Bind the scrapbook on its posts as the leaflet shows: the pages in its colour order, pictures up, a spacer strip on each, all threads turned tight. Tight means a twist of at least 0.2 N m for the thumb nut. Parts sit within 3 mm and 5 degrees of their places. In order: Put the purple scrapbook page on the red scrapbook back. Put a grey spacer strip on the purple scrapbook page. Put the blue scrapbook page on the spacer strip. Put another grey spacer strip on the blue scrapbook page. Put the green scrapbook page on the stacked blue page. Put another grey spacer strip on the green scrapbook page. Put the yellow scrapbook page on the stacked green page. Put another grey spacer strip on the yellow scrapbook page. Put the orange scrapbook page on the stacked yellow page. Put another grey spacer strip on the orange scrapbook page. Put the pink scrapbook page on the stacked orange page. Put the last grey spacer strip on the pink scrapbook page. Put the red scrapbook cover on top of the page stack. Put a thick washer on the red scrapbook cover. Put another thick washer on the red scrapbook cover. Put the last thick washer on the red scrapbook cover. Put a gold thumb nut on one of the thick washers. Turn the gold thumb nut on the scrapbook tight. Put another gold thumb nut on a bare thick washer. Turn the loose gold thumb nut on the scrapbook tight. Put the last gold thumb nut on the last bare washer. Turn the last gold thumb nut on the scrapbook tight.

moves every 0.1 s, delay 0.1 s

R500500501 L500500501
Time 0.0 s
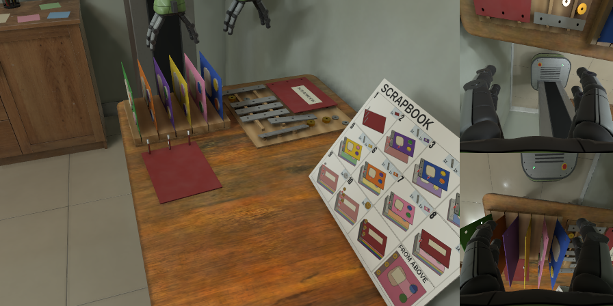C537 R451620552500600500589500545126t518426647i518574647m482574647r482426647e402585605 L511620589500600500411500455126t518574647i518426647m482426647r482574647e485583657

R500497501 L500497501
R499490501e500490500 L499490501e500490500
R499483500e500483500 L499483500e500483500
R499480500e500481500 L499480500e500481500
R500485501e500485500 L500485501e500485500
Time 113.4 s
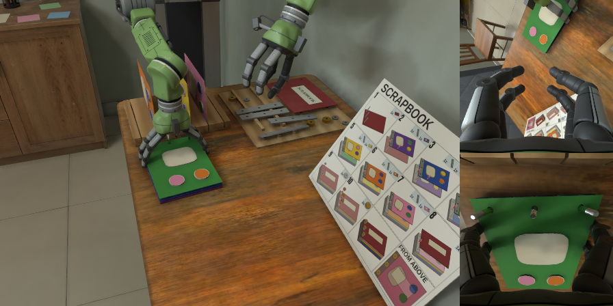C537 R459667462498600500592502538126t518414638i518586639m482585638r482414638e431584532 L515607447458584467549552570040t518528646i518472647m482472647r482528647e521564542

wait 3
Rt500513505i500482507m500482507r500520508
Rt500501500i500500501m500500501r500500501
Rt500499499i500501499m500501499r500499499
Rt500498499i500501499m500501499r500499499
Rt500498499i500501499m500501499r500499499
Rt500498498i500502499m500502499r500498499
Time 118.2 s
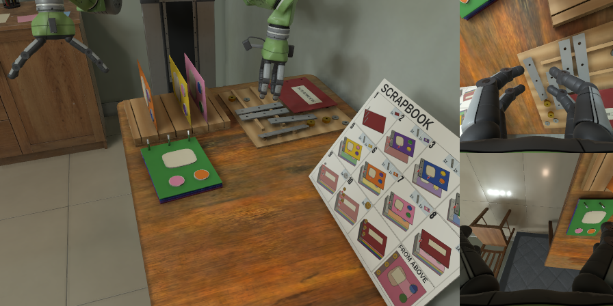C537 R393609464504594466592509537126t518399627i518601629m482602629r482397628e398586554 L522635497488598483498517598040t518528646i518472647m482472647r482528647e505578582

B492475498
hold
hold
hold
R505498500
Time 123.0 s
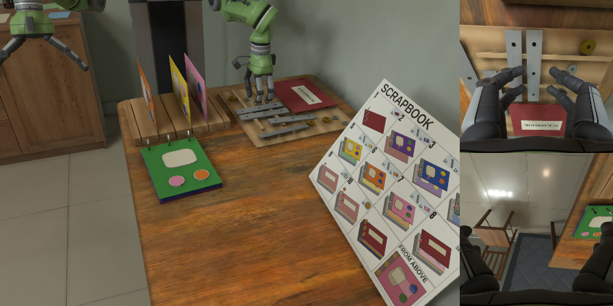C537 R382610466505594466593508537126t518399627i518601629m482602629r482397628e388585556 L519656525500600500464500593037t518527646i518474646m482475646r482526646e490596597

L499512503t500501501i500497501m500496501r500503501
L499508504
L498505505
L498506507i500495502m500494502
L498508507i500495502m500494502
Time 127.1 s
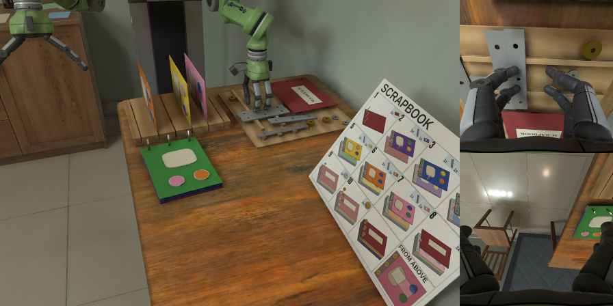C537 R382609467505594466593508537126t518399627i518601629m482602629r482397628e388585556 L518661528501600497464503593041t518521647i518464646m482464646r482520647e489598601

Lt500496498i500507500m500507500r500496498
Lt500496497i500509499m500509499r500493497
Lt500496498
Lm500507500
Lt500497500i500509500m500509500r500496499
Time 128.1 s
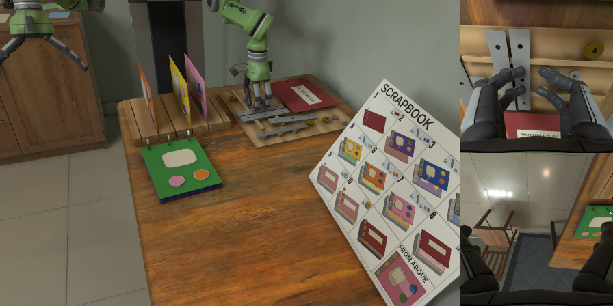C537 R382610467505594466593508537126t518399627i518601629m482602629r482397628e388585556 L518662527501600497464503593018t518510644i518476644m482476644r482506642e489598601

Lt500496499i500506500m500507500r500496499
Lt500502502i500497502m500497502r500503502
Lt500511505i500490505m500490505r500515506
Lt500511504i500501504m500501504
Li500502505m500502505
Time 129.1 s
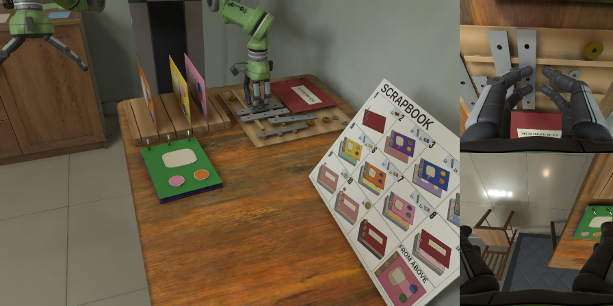C537 R382610467505594466593508537126t518399627i518601629m482602629r482397628e388585556 L518661527501600497464503593013t518516647i518487647m482487647r482516647e489597600

L499511507t500502500i500494503m500494503r500502500
L499506506t500508500i500487502m500487502r500508500
L500501504504501502500t500510500i500482501m500482501r500511500
L502497500504501502500i500481501m500481501r500509500
L503493497503500501500i500483500m500483500
L502494498i500496499m500494499
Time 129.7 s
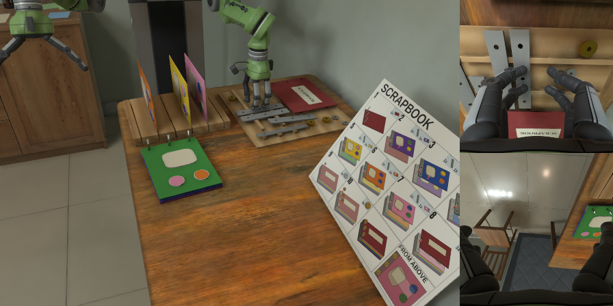C537 R382610467505594466593508537126t518399627i518601629m482602629r482397628e388586556 L518660528499600501465499594036t518525647i518473648m482473648r482524647e490597599

Li500504499m500503499
Li500507499m500507499
L500499502
hold
hold
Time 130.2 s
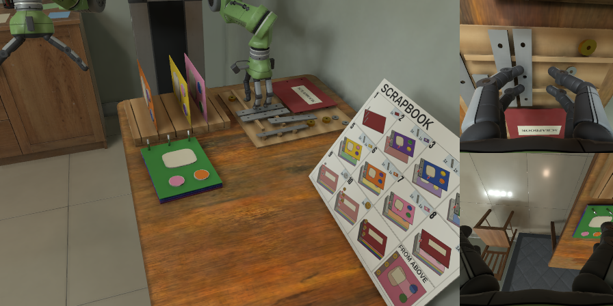C537 R382609467505594466593508537126t518399627i518601629m482602629r482397628e388585556 L519659527499600502465498594038t518526647i518472647m482472647r482526647e490596598

hold
hold
L501501497
L502501494499499500500
L503503493
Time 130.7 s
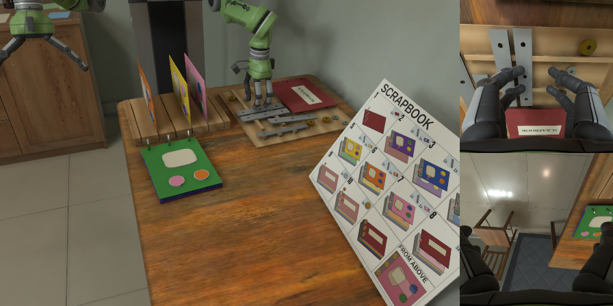C537 R382609466505594466593508537126t518399627i518601629m482602629r482397628e388585556 L519659526499600502465498593037t518526647i518473647m482473647r482526647e491596596

L502505495499499499500
L501505498
L500505501499500500500
L500503501
L500501501
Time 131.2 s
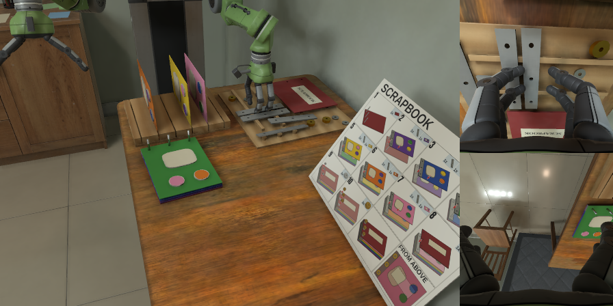C537 R382610466505594466593508537126t518399627i518601629m482602629r482397628e388585556 L520661524500600501463499593037t518526647i518473647m482473647r482526647e491597596

L498501505
L497501508
L497500509
L497500510
L497500510m500501500
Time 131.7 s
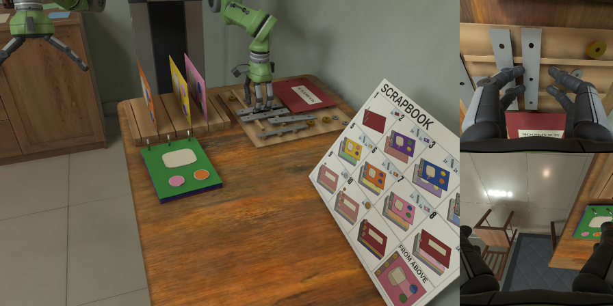C537 R382610466505594466593508537126t518399627i518601629m482602629r482397628e388585556 L519661526500600500464500593037t518526647i518473647m482473647r482526647e490597598

L497500508
L498501505
hold
hold
L500500501
hold
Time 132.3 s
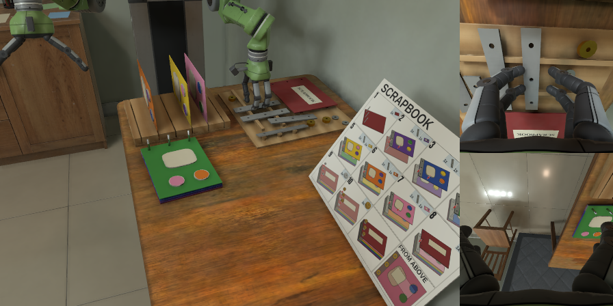C537 R382610466505594466593508537126t518399627i518601629m482602629r482397628e388585556 L518661529500600500464500593037t518526647i518473647m482473647r482526647e489597601

hold
L502501498
L503502496i500501499m500501499
L502505497
L501506499
L500504500i500499501m500499501
L500501501i500499501m500499501
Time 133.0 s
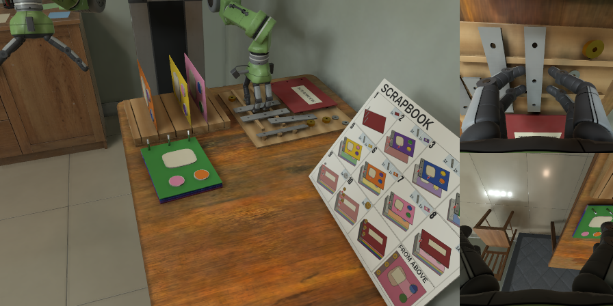C537 R382610466505594466593508537126t518399627i518601629m482602629r482397628e388585556 L519664528500600501463499593036t518526647i518474646m482475646r482526647e490598599

hold
Lt500497500i500503500m500503500r500497500
Lt500495500i500508500m500508500r500495500
Lt500495500i500506500m500505500r500495500
Lt500495500i500505500m500505500r500495500
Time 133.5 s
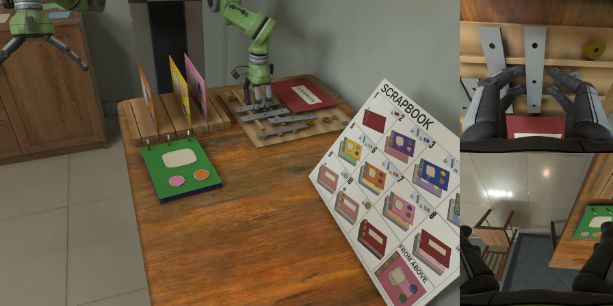C537 R382610466505594466593508537126t518399627i518601629m482602629r482397628e388585556 L518664528500600501464499593032t518524647i518476647m482476647r482524647e490598599

Lt500495500i500505500m500505500r500495500
Lt500499500i500501500r500494500
Lt500496499i500507498m500506498r500494498
Lt500491496i500514495m500512495r500488495
Lt500487495i500519493m500518493r500483493
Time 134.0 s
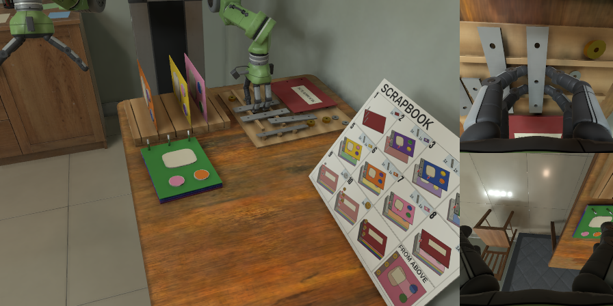C537 R382610466505594466593508537126t518399627i518601629m482602629r482397628e388585556 L518664528500600500464499593025t518520647i518480647m482480647r482520647e490598599

Lm500517493
Lt500489496
Li500517493
hold
L500498501
L500490501
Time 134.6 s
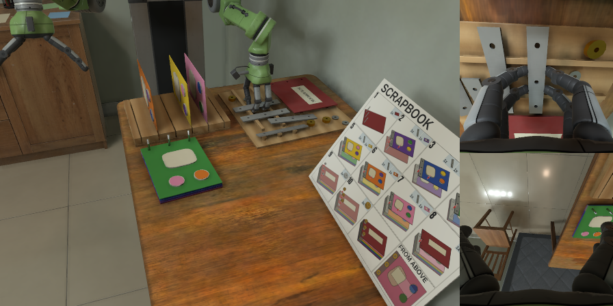C537 R382610466505594466593508537126t518399627i518601629m482602629r482397628e388585556 L519664528500600500464499593023t518519646i518481646m482481646r482520646e490598599

L499480499
L495476489
L491478477501500500500
L486486463
L482495455
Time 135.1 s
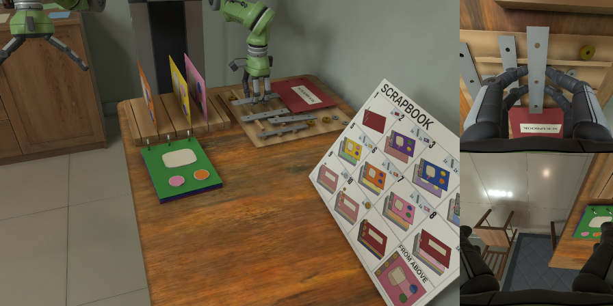C537 R382609467505594466593508537126t518399627i518601629m482602629r482397628e388585556 L517655523500600501464499593023t518519646i518481646m482481646r482520646e491595596

L479499452
L477499452499500501500
L474497455
L470496457
L465494462
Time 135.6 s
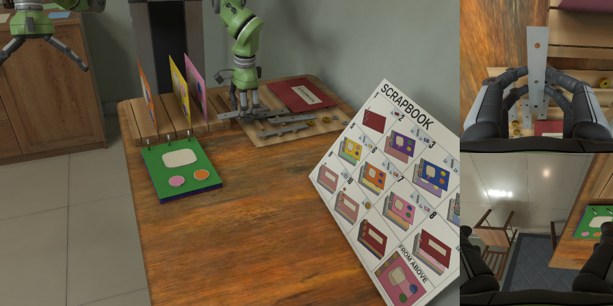C537 R382610466505594466593509537126t518399627i518601629m482602629r482397628e388586556 L504653496500600502463498593023t518519646i518481646m482481646r482520646e493590570

Re500499499 L459493467e489493469
L456492474499499500500
L453491479
L451489482
L450489485499500501500
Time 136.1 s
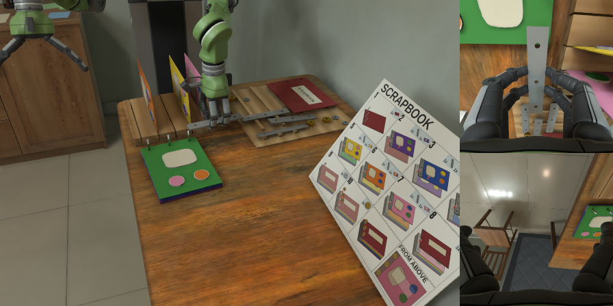C537 R382610466505594466593509537126t518399627i518601629m482602629r482397628e388585556 L484650481500600501463499593023t518519646i518481646m482481646r482520646e487586558

L450488487
L452491488
L460503490
L469514492499499501500
L483519496
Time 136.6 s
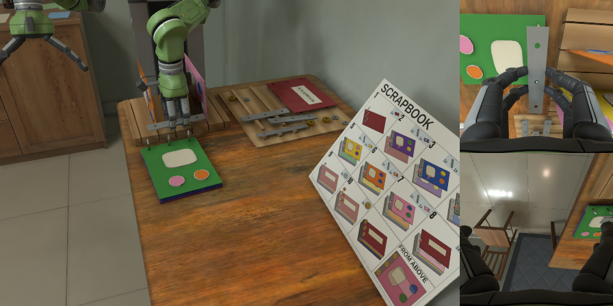C537 R382610466505594466593508537126t518399627i518601629m482602629r482397628e388585556 L459647474500600501463499593023t518519646i518481646m482481646r482520646e477579548

L495517499
L501510501
L502503502
hold
hold
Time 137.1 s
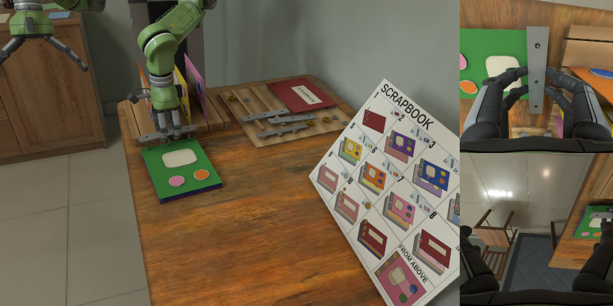C537 R382610466505594466593508537126t518399627i518601629m482602629r482397628e388585556 L454654472499600500462499592023t518519646i518481646m482481646r482520646e475580546

hold
hold
hold
L502499501
hold
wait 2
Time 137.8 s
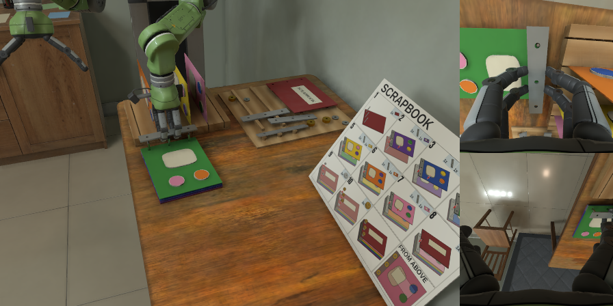C537 R382610466505594466593508537126t518399627i518601629m482602629r482397628e388585556 L455654472499600500462499592023t518519646i518481646m482481646r482520646e475580546

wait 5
L500500502
hold
L500501502
L501502502
L501503502
L501503501
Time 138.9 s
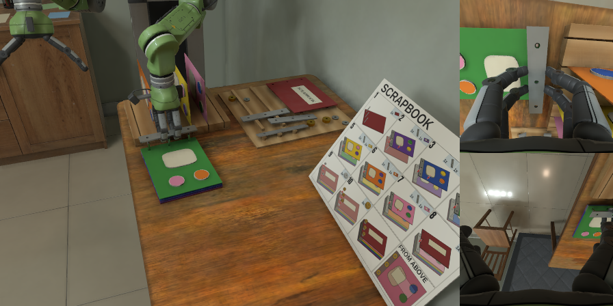C537 R382610466505594466593508537126t518399627i518601629m482602629r482397628e388585556 L455655473499600500462499592023t518519646i518481646m482481646r482520646e475580547

L500504501
L500505501
L501508501
L501510501
L501509501
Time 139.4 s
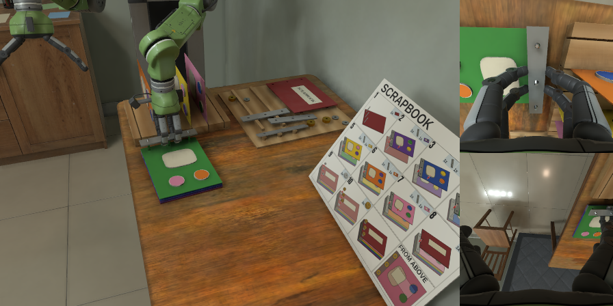C537 R382610466505594466593508537126t518399627i518601629m482602629r482397628e388585556 L455658473499600500462499592023t518519646i518481646m482481646r482520646e475581546

L500505501
L500504501
L500502501
L501501501
hold
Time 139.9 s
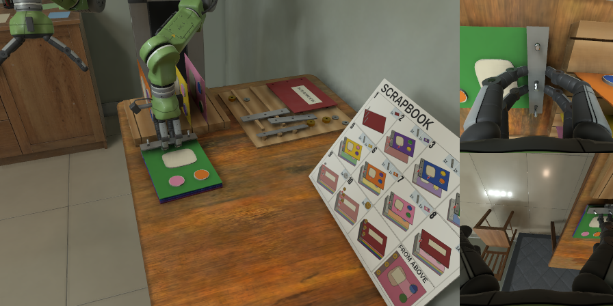C537 R382610466505594466593508537126t518399627i518601629m482602629r482397628e388585556 L454661473499600500462499592023t518519646i518481646m482481646r482520646e474581545

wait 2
Lt500494498i500508498m500508498r500492498
Lt500499500i500501500m500501500r500499500
Lt500501500i500499500m500499500r500501500
Lt500502500i500499500m500498500r500501500
Lt500502500i500498500m500498500r500502500
Lt500502500i500498500m500498500
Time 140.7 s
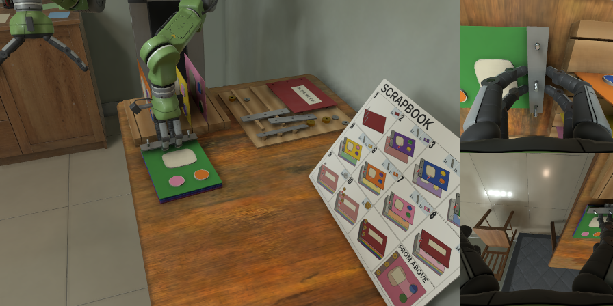C537 R382610466505594466593508537126t518399627i518601629m482602629r482397628e388585556 L455661473499600500462499592027t518522647i518479647m482479646r482522647e475581546

Li500497500m500497500r500502500
hold
hold
hold
L500493501i500500499
L501483501
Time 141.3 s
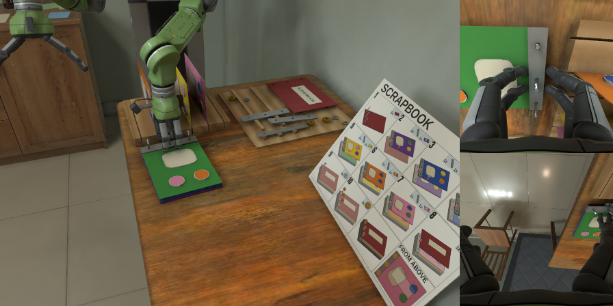C537 R382610466505594466593508537126t518399627i518601629m482602629r482397628e388585556 L455661473499600500462499592031t518524647i518477647m482477646r482524647e475581546

L501470501501500500500t500494500i500505500m500504500r500494500
L501459502i500504500
L500450501i500504501m500505501r500494500e501487500
L500445501t500498499i500501500m500501500r500497499e500486499
Re500499500 L500443501501501500500t500495498i500506498m500507498r500492497e499480496
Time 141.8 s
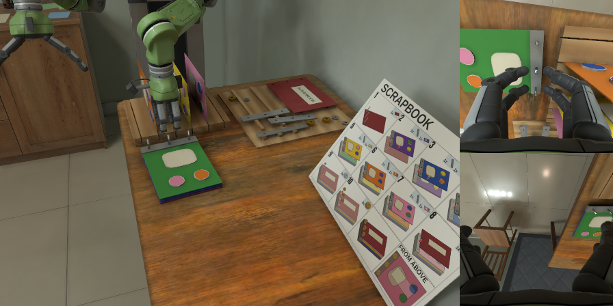C537 R382610466505594466593508537126t518399627i518601629m482602629r482397628e388585556 L455645473499600500462499592022t518518647i518480646m482480647r482519647e475578547

L499443501501502500500t500499500i500502500m500502500r500499500
L496450504501506500500
L492461509501513500500t500502501m500499501
L489475512501517500500
L487487513500519500500
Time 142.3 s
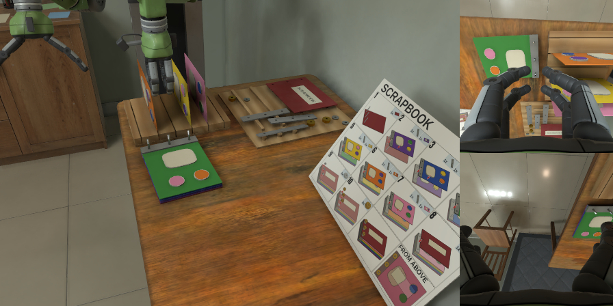C537 R382610466505594466593508537126t518399627i518601629m482602629r482397628e388585556 L452617475499600500474499597018t518517647i518483646m482483647r482517647e474567548

L486496513501519500500
L486499513501519500500
L487500513500519500500
L487500514500520500500
L487499513500519500500
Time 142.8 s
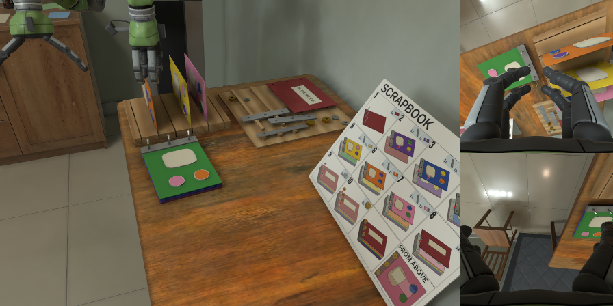C537 R382610466505594466593508537126t518399627i518601629m482602629r482397628e388585556 L445616481499600501509499600019t518517647i518483647m482483647r482517647e471569552

L486499513500519500500
L487499513500519501500
L487500513500519501500
L487500513500519500500
L487499513500519500500e494506503
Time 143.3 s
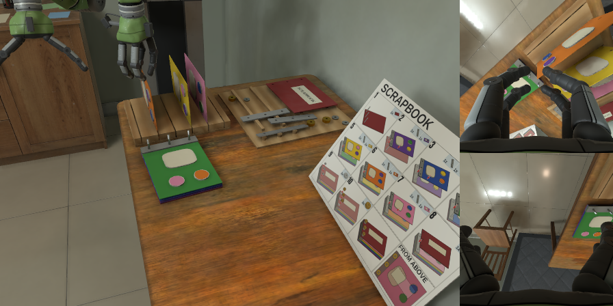C537 R382610466505594466593508537126t518399627i518601629m482602629r482397628e388585556 L438616486499600501539500592019t518517647i518483647m482483647r482517647e469571555

L488499513500518500500
L489499511500517500500
L490498509500514500500
L493499507501510500500
L496500505500506500500
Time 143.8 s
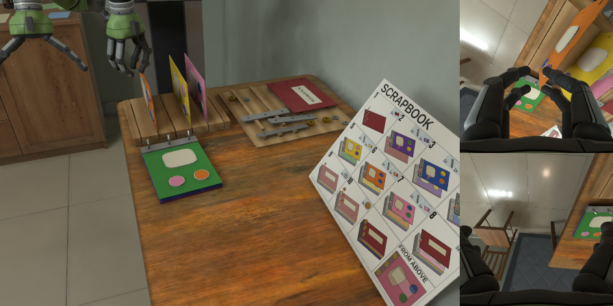C537 R382610466505594466593508537126t518399627i518601629m482602629r482397628e388586556 L431615492500600500566500575019t518517647i518483647m482483647r482517647e466573558

hold
hold
hold
B500504505
B499516518
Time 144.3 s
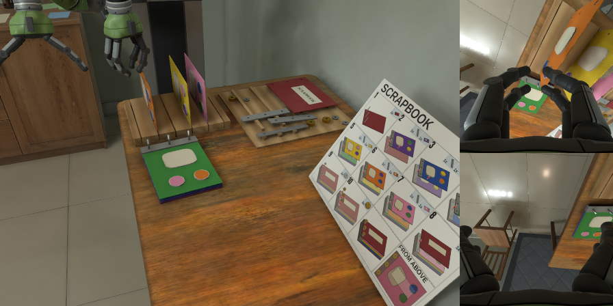C537 R382610466505594466593508537126t518399627i518601629m482602629r482397628e388586556 L430616493500600501570500571019t518517647i518483647m482483647r482517647e466573558

B497532535
B496543548
B495546551
B496540544
B498527529
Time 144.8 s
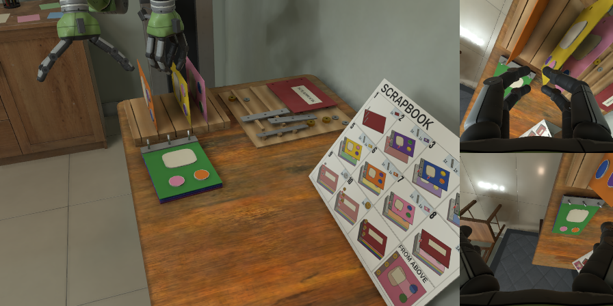C537 R418610465509594467587508548126t518399627i518601629m482602629r482397628e411585555 L462616497500600501560500580019t518517647i518483647m482483647r482517647e489574567

hold
L488500498
L490500497501500499500
hold
hold
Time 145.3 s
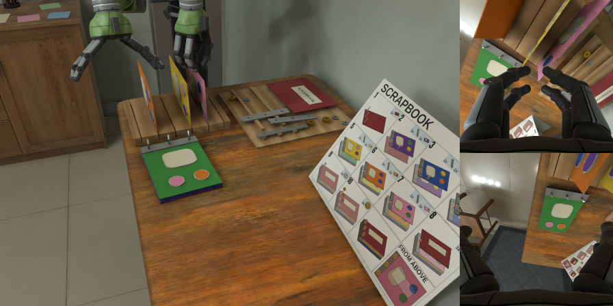C537 R429610465511594468585508552126t518399627i518601629m482602629r482397628e420586554 L472616499500600501556499583019t518517647i518483647m482483647r482517647e497573570

hold
hold
hold
hold
hold
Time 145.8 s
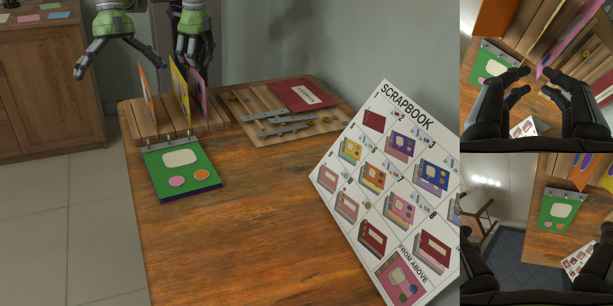C537 R432609466510594468585509552126t518399627i518601629m482602629r482397628e421586555 L474615500499600501556500583019t518517647i518483647m482483647r482517647e497573570

L496499503500504500500
L495499506500508500500
L492499508499513500500
L488499510499516500500
L484499511500518500500e494499503
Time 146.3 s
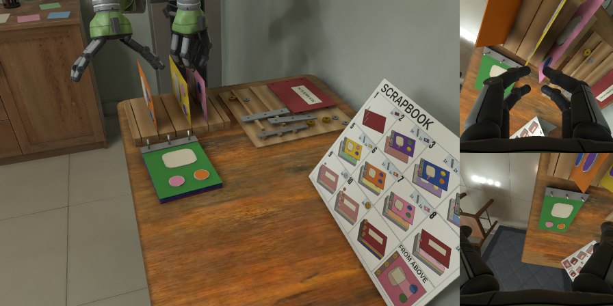C537 R431610465511594468585508552126t518399627i518601629m482602629r482397628e420586555 L470615501500600500567500574019t518517647i518483647m482483647r482517647e496574571

L483499510500519500500e494498503
L483499510500519500500
L484499511500519500500
L486499510499518500500
L488501509499516500500
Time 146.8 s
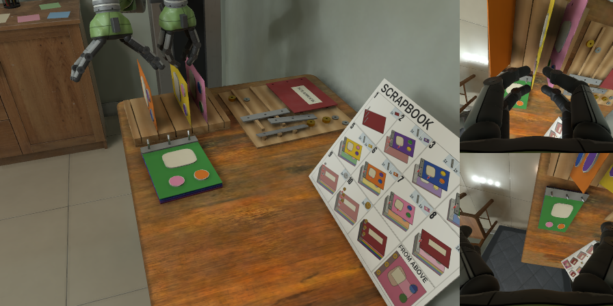C537 R431610465511594468585508552126t518399627i518601629m482602629r482397628e420585555 L462615506500600501587499550019t518517647i518483647m482483647r482517647e493574573

Re500501499 L492506507500511500500e497500503
L496511504500506500500
L499509502
hold
hold
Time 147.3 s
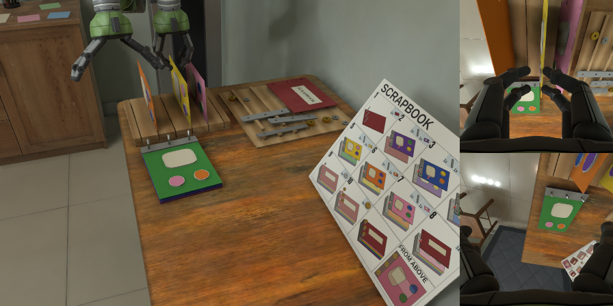C537 R431610465511594468585508552126t518399627i518601629m482602629r482397628e420585555 L458619508501600500594499534019t518517647i518483647m482483647r482517647e491575575

hold
hold
hold
L501500502
hold
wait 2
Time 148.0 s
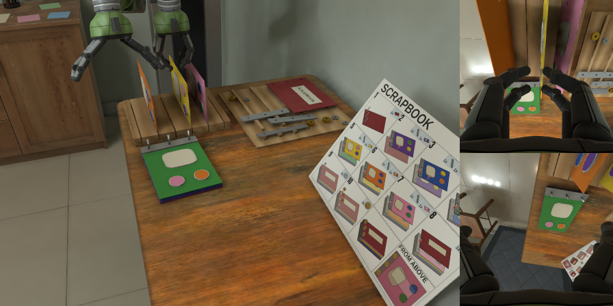C537 R431610465511594468585508552126t518399627i518601629m482602629r482397628e420585555 L458619508500600500594500535019t518517647i518483647m482483647r482517647e492576575

L505504503
L509510504501500501500
L510516504
L507518503
L505517503500501500500
L502512502
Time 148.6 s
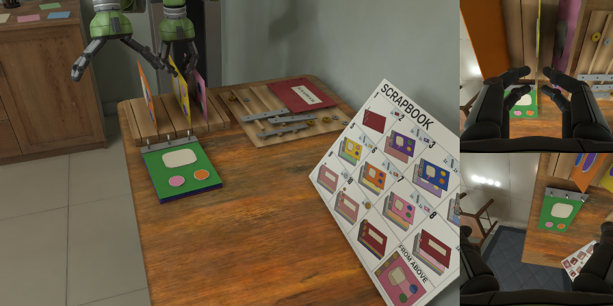C537 R431610465511594468585508552126t518399627i518601629m482602629r482397628e420585555 L461625509500600501594500534019t518517647i518483647m482483647r482517647e494579577

L501506501
L500502501
hold
Lt500497500i500503500m500503500r500497500
Lt500495500i500505500m500505500r500494500
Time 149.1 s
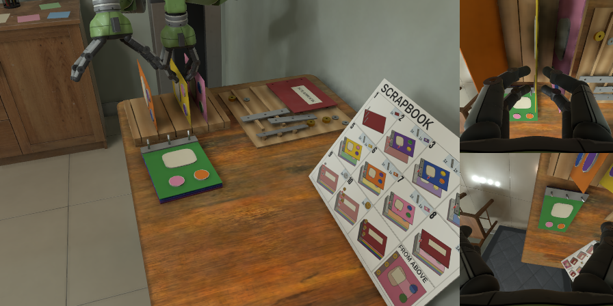C537 R431610465511594468585508552126t518399627i518601629m482602629r482397628e420585555 L461629510500600501594500534018t518517647i518483647m482483647r482517647e494581578

Lt500495500m500505500
Lt500495500i500505500m500506500r500494500
Lt500495500i500505500m500506500r500494500
Lt500495500i500505500m500506500r500494500
Lt500495500i500505500m500506500r500494500
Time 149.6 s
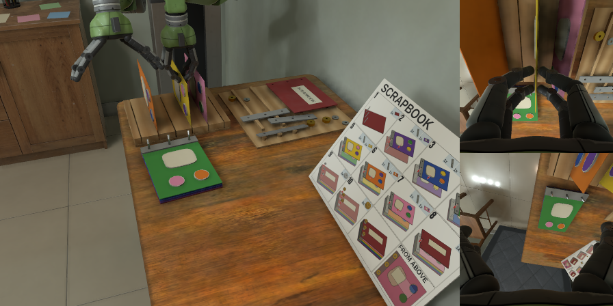C537 R431610465511594468585508552126t518399627i518601629m482602629r482397628e420585555 L461629510500600501594500534004t518509647i518489647m482490647r482509647e494581578

Lt500496500i500505500m500505500
Lt500495498i500507497m500508496r500491496
Lt500485491i500522487m500524486r500476486
Lt500476484i500535476m500536475r500464474
Lt500474482i500537472m500539471r500461470
Li500537474m500538472r500462472
